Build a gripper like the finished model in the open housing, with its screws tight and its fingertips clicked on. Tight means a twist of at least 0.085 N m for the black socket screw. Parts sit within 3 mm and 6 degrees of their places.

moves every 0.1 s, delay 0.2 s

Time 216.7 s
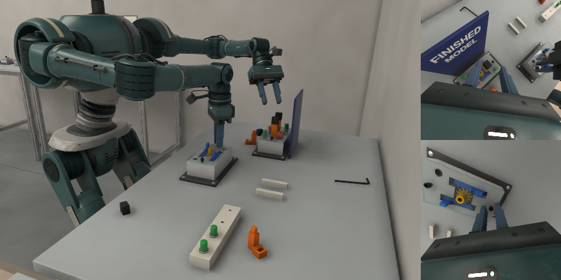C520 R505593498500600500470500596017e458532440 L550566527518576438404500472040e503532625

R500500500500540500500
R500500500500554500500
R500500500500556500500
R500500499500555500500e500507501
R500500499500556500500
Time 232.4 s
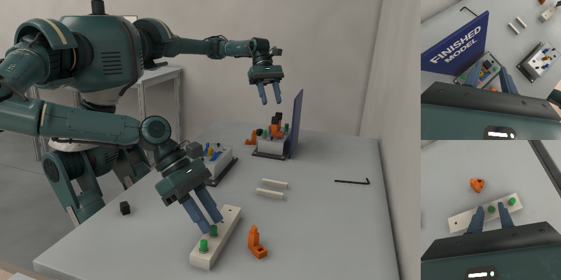C520 R502597394556576467449500414032e400538399 L550566527518576438404500472040e503533625

R501501500
R500500500500500499468
R500500500
hold
hold
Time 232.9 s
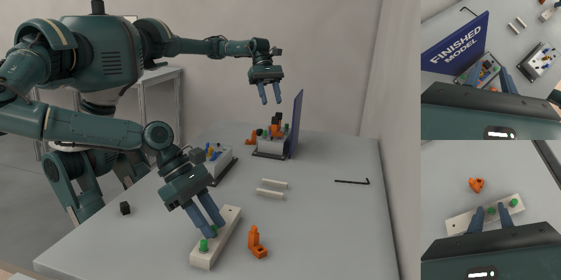C520 R503599394557575466449500414024e400539400 L550566527518576438404500472040e503533625

hold
hold
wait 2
R500496500
R500492500e500493499
R500484502
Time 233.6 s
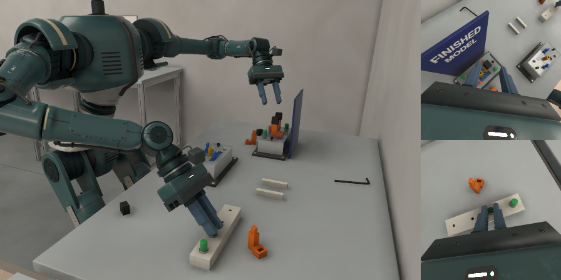C520 R503599394557575466449500414013e400539400 L550566527518576438404500472040e503533625

R499479507
R496479524501501501500
R494481541500502501500
R493486551500502500500
R492490552500502500500
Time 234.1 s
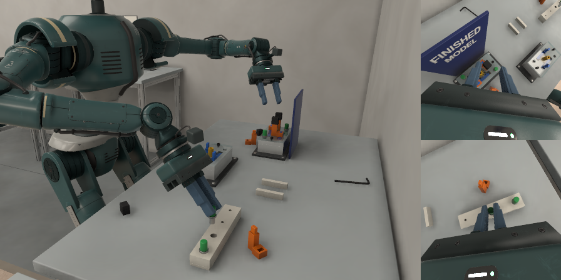C520 R502590401556576466448500415013e399535399 L550566527518576438404500472040e503532625

R492493552500503500500e519501503
R492494553
R492494552500502500500
R492494552500502501500
R492494553500502501500
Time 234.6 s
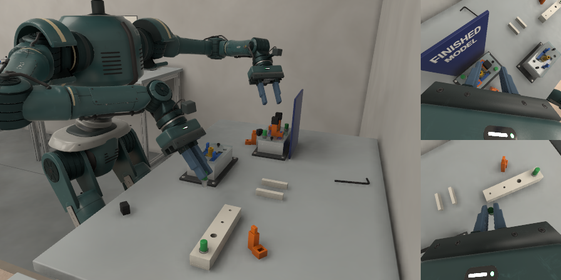C520 R496584432555575464444500417013e411537402 L550566527518576438404500472040e503533625

R492494553500502500500e540505518
R493495553500502500500e543503522
R493496551500502500500e545494525
R493500547e544485528
R494504540500501500500e538483527
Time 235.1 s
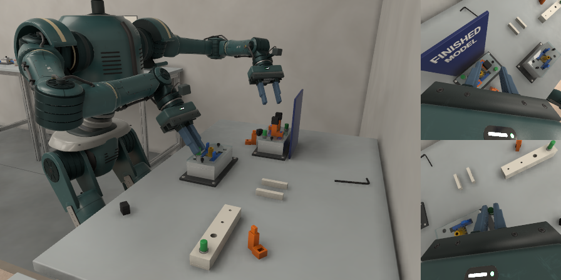C520 R492581460553576462441500419013e433538413 L550566527518576438404500472040e503532625

R496509527500501501500e526488520
R497511514501501501500e515489513
R499508506e507491506
Re503492502
R500501500500500500500e502492501
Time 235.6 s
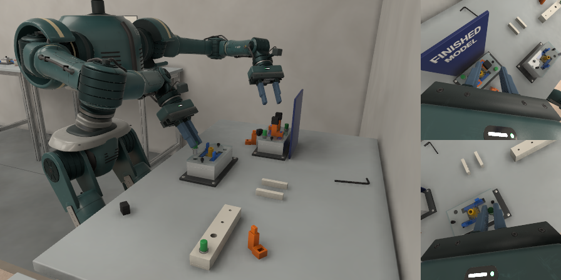C520 R490585473552576461440500420013e445532422 L550566527518576438404500472040e503533625

Re502491501
hold
hold
hold
hold
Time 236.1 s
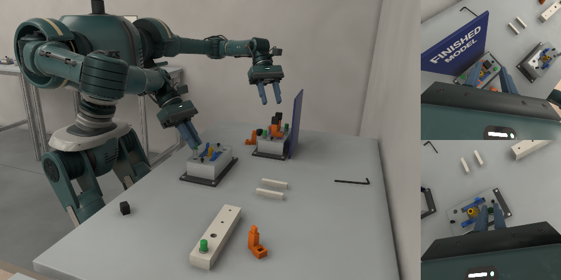C520 R490585473552576461440500420013e446528423 L550566527518576438404500472040e503532625

R500501500
R501502500
R501503500499499500500
R500504500
R500505500500500500500
R500505500
R500506501
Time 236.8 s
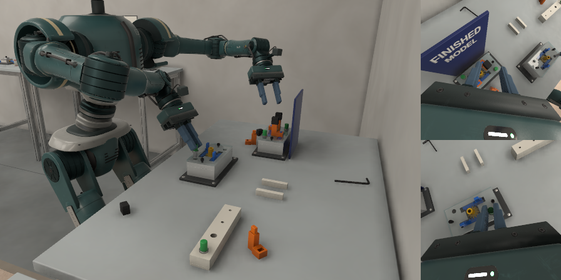C520 R490587473552576461440500420013e446529423 L550566527518576438404500472040e503532625

R499506501
R499506500
R500506500
R500506500
R500505500
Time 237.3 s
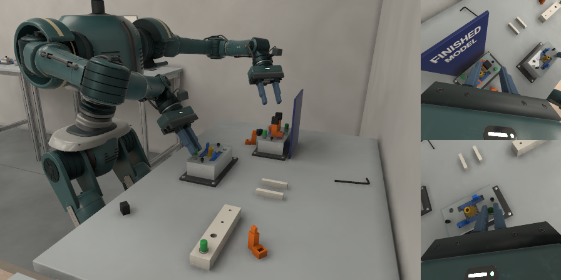C520 R490591473552576461440500420013e446531423 L550566527518576438404500472040e503532625

R500505500
hold
R500500500
hold
hold
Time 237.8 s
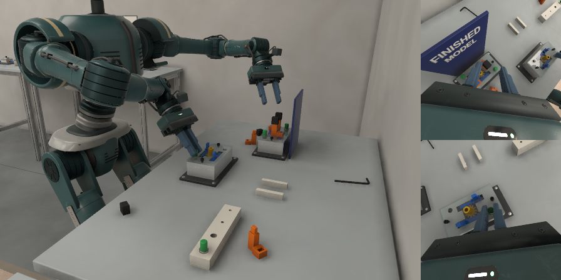C520 R490591473553575461440500420013e446532424 L550566527518576438404500472040e503532625

hold
hold
hold
R500500500500500500510
hold
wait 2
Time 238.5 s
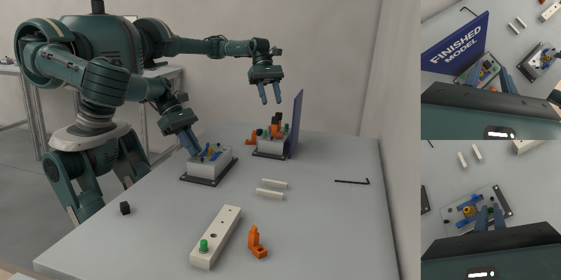C520 R490591473552576461440500420015e446532424 L550566527518576438404500472040e503532625

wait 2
R500497500
R500492500
R500486498
R500482494500500500509
R500483478500499500500
